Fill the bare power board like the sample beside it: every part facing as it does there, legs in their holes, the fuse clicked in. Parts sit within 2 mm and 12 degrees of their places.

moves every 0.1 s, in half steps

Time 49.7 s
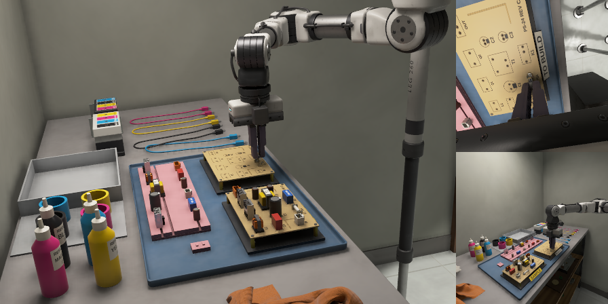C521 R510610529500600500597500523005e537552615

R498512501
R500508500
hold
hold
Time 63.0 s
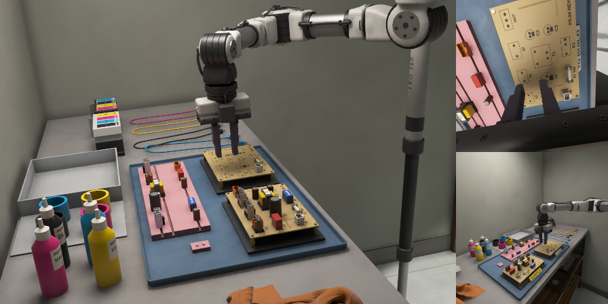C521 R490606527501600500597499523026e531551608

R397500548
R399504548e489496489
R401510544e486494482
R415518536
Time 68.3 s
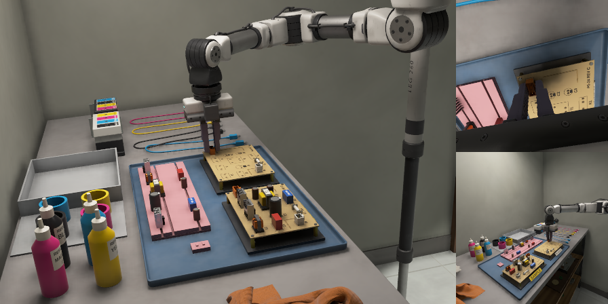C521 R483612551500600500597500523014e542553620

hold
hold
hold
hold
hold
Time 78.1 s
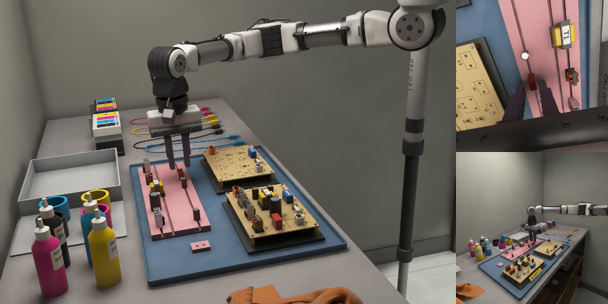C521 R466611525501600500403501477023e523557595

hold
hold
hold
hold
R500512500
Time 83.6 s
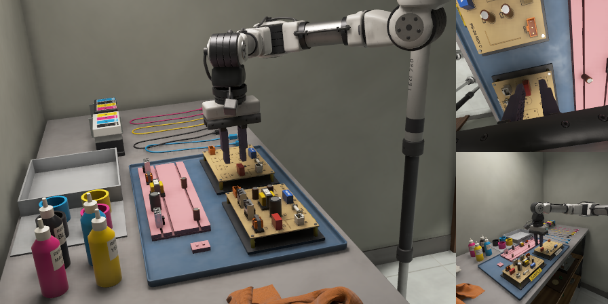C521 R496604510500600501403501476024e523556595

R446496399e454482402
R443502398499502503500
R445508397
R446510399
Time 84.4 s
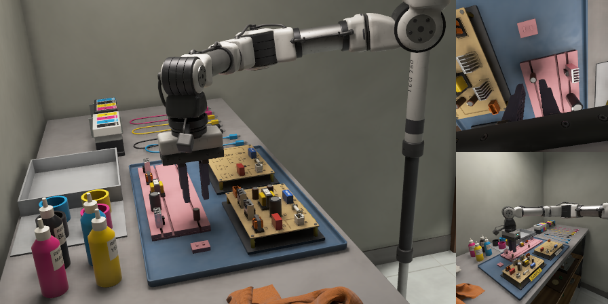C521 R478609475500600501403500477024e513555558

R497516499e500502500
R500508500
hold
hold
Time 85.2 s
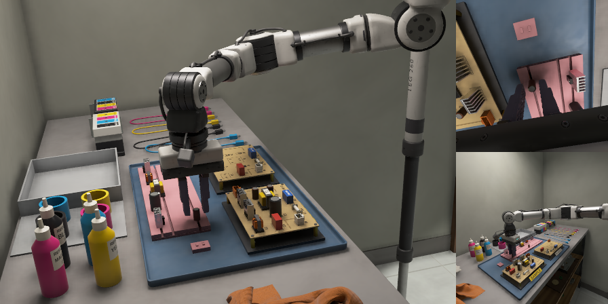C521 R478615475500600500403500477024e514558558

R500508500
R500504500
hold
R500502500
hold
R500502500500500500497
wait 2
R500488500
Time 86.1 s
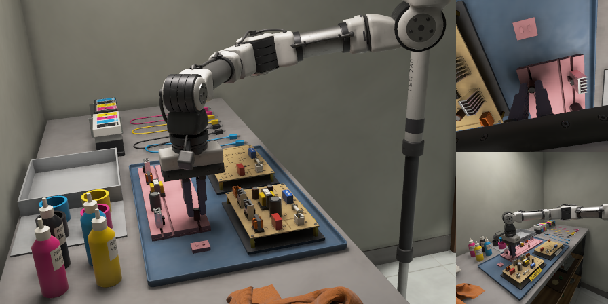C521 R478615475500600500403500477012e514558558

R500476504
R505464526
R511462552e505478557
R517466582
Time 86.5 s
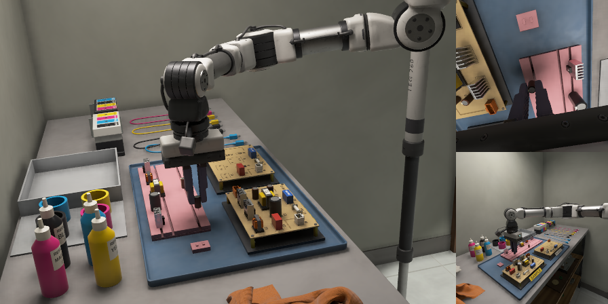C521 R479609480500600500403500477012e514556564

R521474600
R523484610
R523488610e533498603
R524490612e539494601
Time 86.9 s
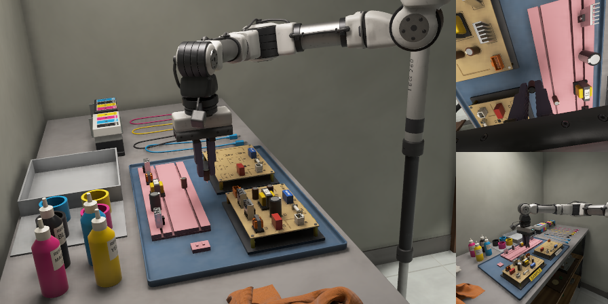C521 R483605501499600500403499477012e519555584

R524492612
R524494612
R524496612
R524500612e563502586
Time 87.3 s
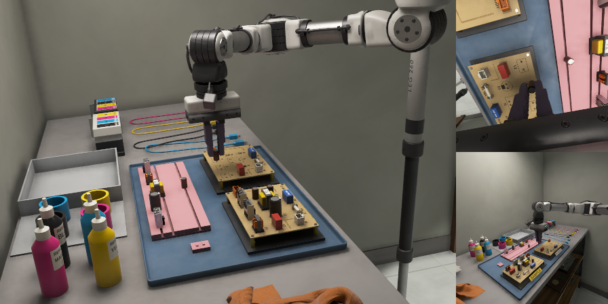C521 R488604524499600500403499477012e529556604

R521506606e568504582
R520514592e561504565
R515520572
R510522544
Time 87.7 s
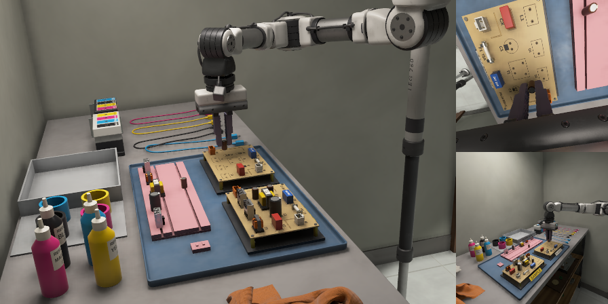C521 R491606543499600500403499477012e541557619

R505520522
R503514507
hold
hold
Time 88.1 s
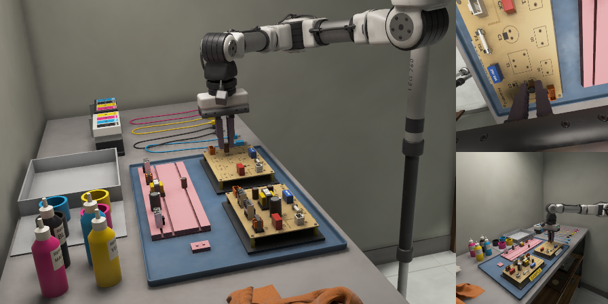C521 R492609546500600500403500477012e543559620

hold
R497500499
R497502499
R500506500
R500510500
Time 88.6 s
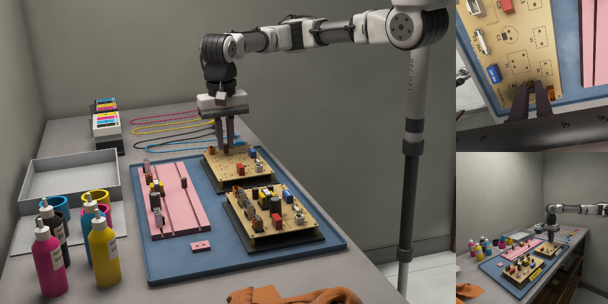C521 R492610546499600500403500477012e543559620

hold
hold
hold
R500504500
R500506500500500500506
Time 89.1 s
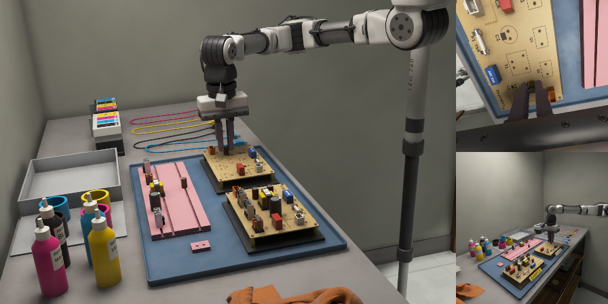C521 R492611546499600500403500477012e543559620

hold
hold
hold
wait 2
R500486500500500500506
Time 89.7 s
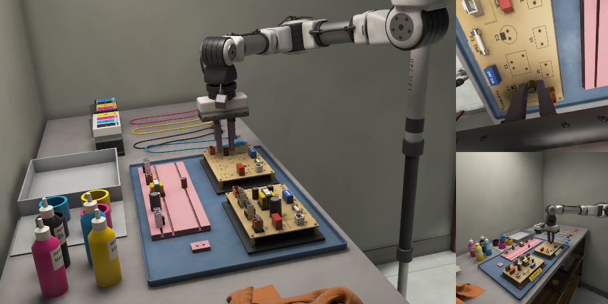C521 R492611546499600500403500477018e543560620

R496472495
R483462475
R464462452e451472458
R447476427e436476436
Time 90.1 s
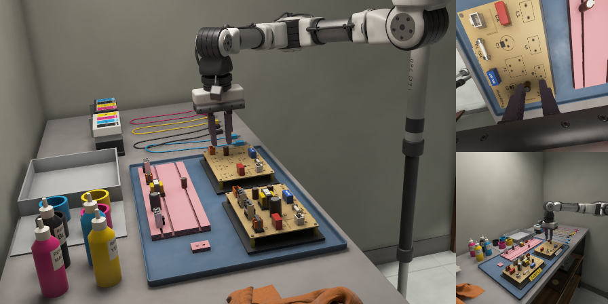C521 R488605541500600500403500477024e538556616

R436490412e427484416
R432504403e430496406
R433514405e438500405
R441524418e451504415
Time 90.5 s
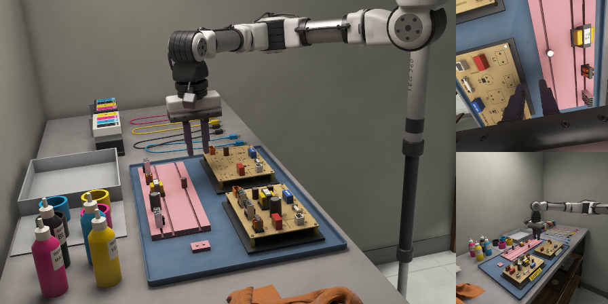C521 R476604522500600500403500477024e525554598

R453532435
R470532461
R486526482
R497516497
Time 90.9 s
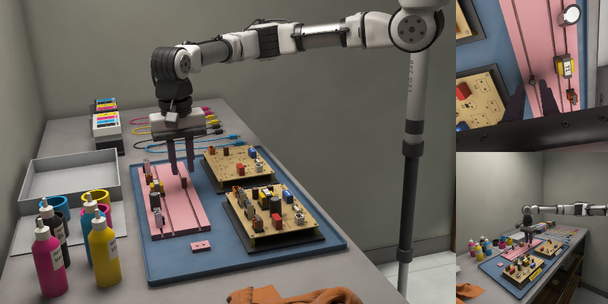C521 R469610513500600500403500477024e520556588

R500506500
hold
hold
R500512500
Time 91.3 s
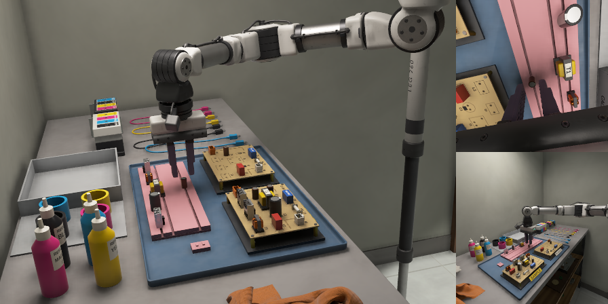C521 R469611513500600500403500477024e520557588

R500524500
R500526500
R500518500500500500485
R500508500
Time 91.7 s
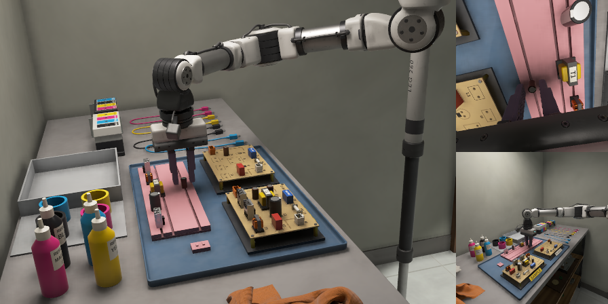C521 R469615513500600500403500477023e520559587

R500504500
hold
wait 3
R500496500
R501488502500498500500
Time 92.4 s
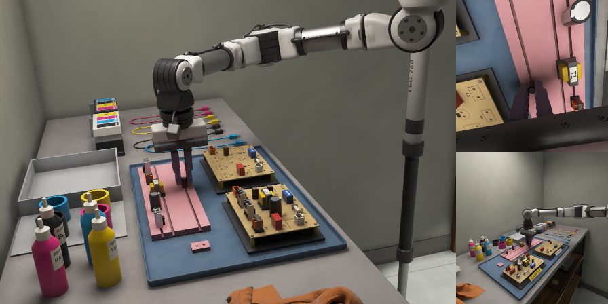C521 R469615513500600500403500477012e520560587

R504478505500480500500e500482504
R508470509500458500500e504476514
R519466520500426500500e508474525
R529468533499402498500e517480540
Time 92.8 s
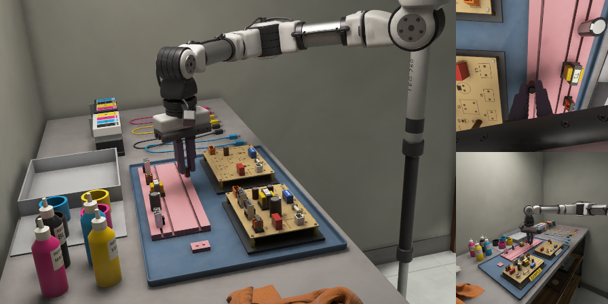C521 R472609516499600500418499443012e521556590

R536472543499390498500e523482549
R543478549501388497500e531490557
R545482550502388499500e532488556
R545484550500386500500e538492558
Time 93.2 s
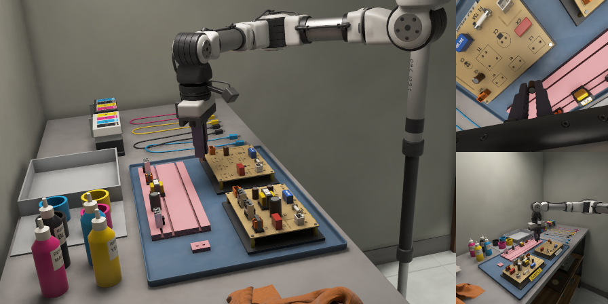C521 R480605526499600500482500402012e526553601

R546488552499386498500e539494555
R546490552501386497500e540496553
R548494551502388499500e541494550
R546494552500388500500e545494550
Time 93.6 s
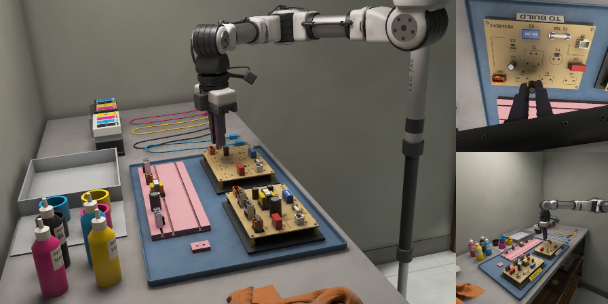C521 R489603537499600500558501418012e535551613

R545498550499386498500e546500548
R542502547499386498500e543500540
R536512539502386499500e538504534
R527520532500392500500e533506527
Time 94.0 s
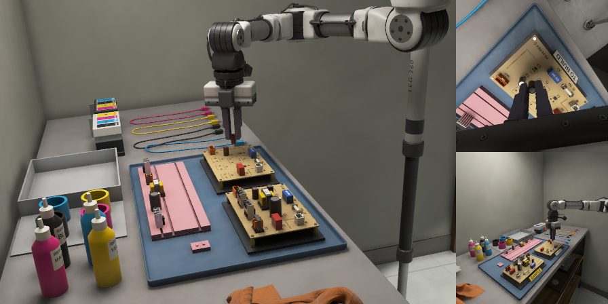C521 R497604546500600500599500484012e544552622

R517524519500412500500e522510517
R508526509500436500500
R503520503502466499500
R503514501500486500500
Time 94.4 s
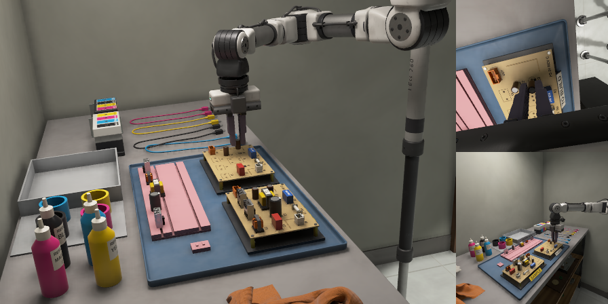C521 R499609548500600500597500523012e547554624

R500506500500498500500
hold
hold
hold
R500500500
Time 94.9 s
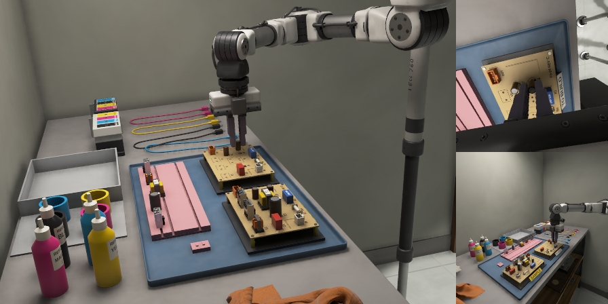C521 R499609548500600500597500523012e547554624

R502504499
R502508499
R500510500
hold
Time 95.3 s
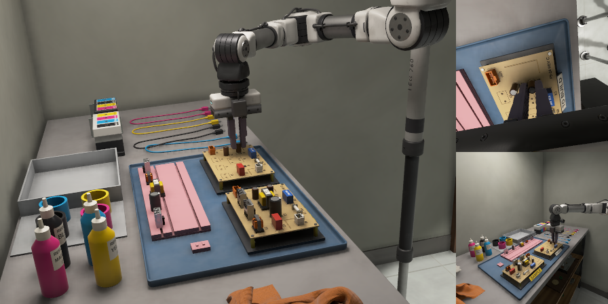C521 R499610548500600500597500523012e547555624

hold
hold
R502504499
R500506500500500500506
hold
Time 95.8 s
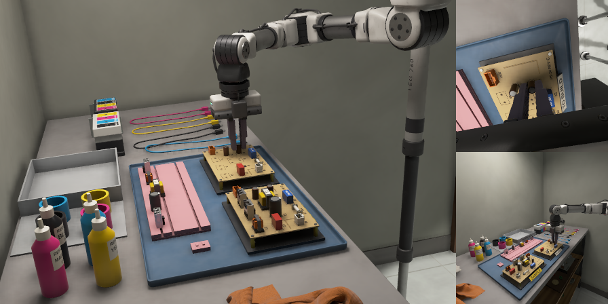C521 R499611548500600500597500523012e547556624

R500502500
hold
hold
hold
R500486500
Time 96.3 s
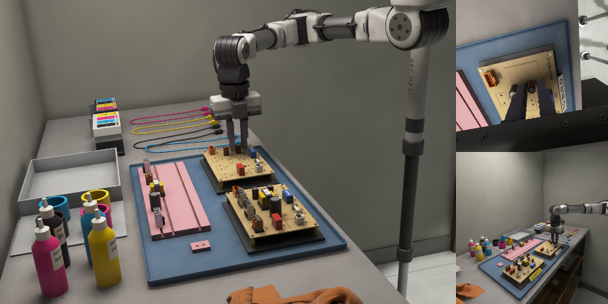C521 R499611548500600500597500523018e547556624

R497474499
R484464494
R467464484500500500509
R437472470e453480461
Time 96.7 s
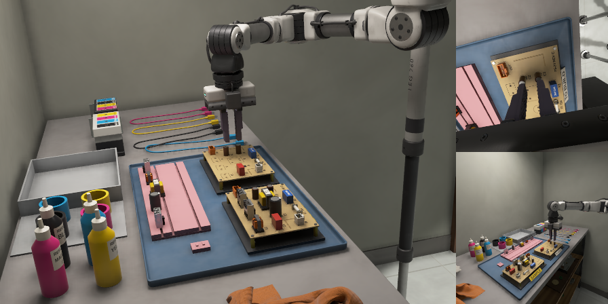C521 R496605546500600500597500523018e545553622

R416484460e440482445
R402494453e431488430
R398500450e433492424
R396502449
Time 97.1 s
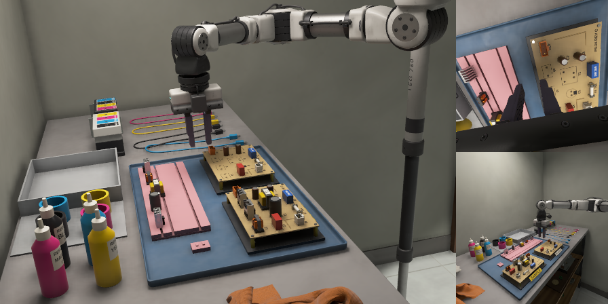C521 R475603536501600500597499523027e532550609

R396504451501500502500
R396508451
R402514453e453500409
R417522459e464500420
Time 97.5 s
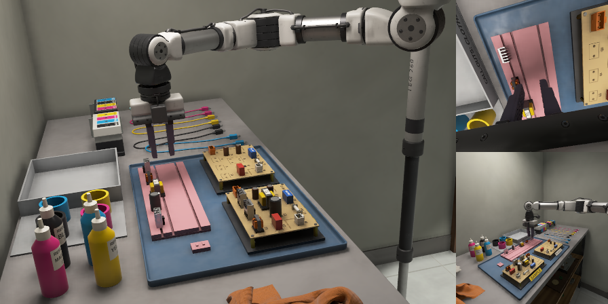C521 R455605525501600500597499523027e521550591

R435528471e475502437
R462530483e485508461
R482524494e496512484
R496514502
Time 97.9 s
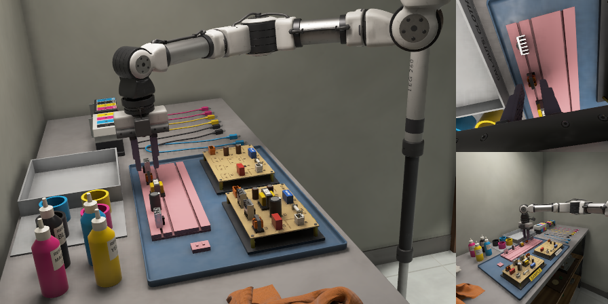C521 R449610522500600500597500523027e517551581

R501506502
hold
R500502500
R500504500
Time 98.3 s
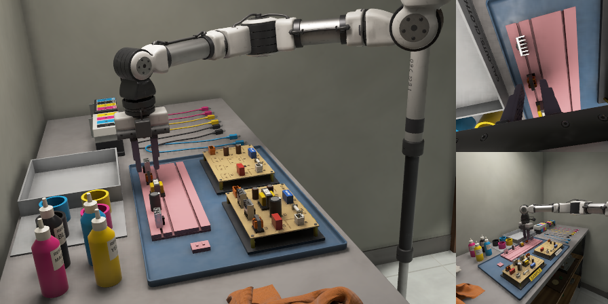C521 R449610522500600500597500523027e517552581

R499514498
R501526497
R501528497
R500520500500500500485
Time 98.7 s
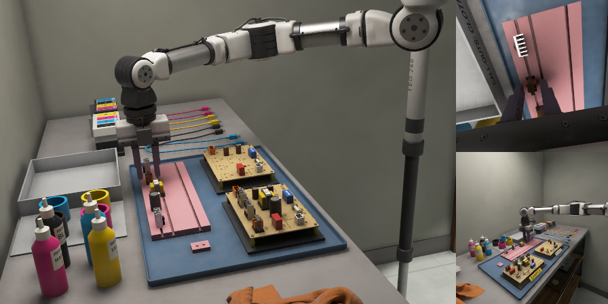C521 R449615522500600500597500523027e517554581

R500508500
R500504500
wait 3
R500502500500500500495
hold
hold
R502490499
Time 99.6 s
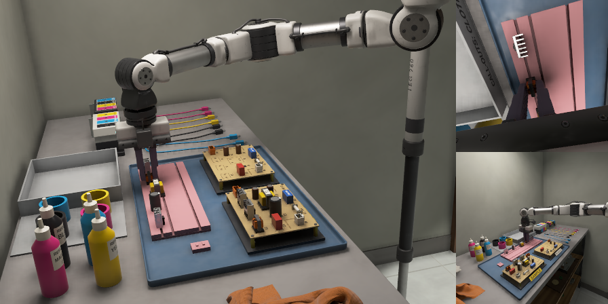C521 R449615522500600500597500523016e517555581

R506478499
R526466495
R553462491e510478533
R579466486
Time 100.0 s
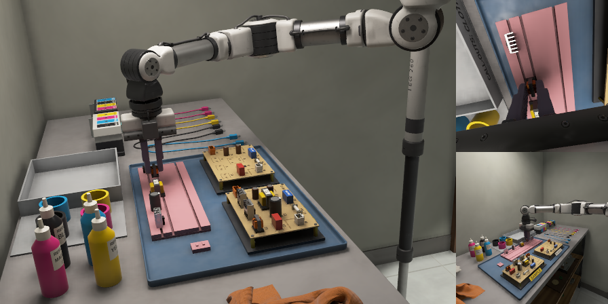C521 R454610521500600500597500523016e518552585

R596474485
R603480482
R603484482e518494538
R601488481
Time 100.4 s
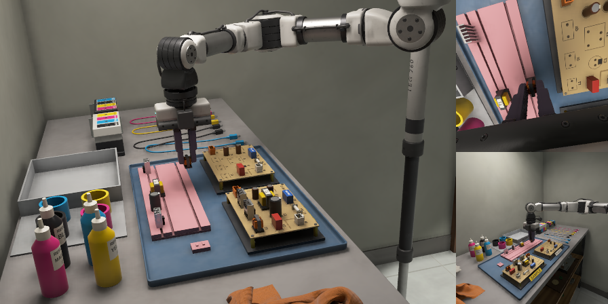C521 R474605518499600500597501523016e522551594

R595494483
R577506487
R557518491
R530524494
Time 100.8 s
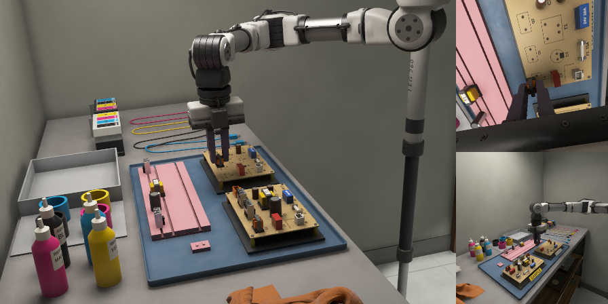C521 R490606516499600500597501523016e525553599

R512522497
R502514499
hold
hold
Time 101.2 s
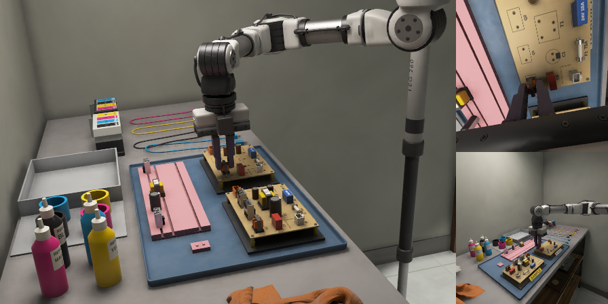C521 R491609515500600500597500523016e525554599

hold
R500500500
R500502500
R500506500
R500510500
hold
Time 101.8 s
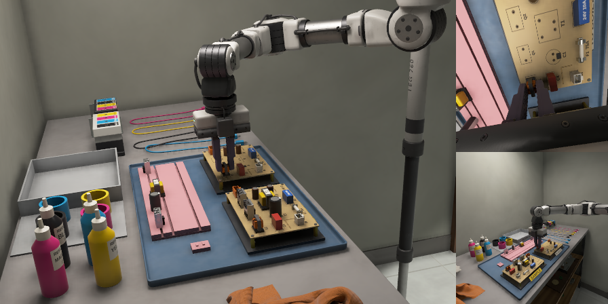C521 R492610515500600500597500523016e525555599

hold
R500500500
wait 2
R500502500
R500506500500500500510e501496502
R500506500500500500505
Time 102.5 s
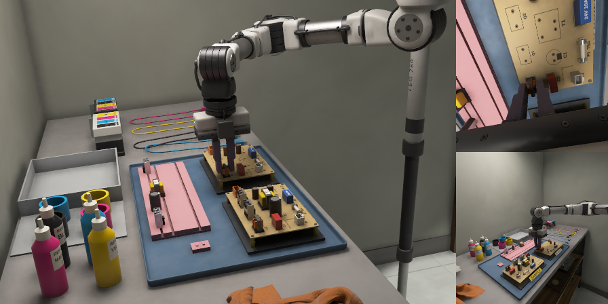C521 R492611515500600500597500523016e525555599

hold
hold
hold
hold
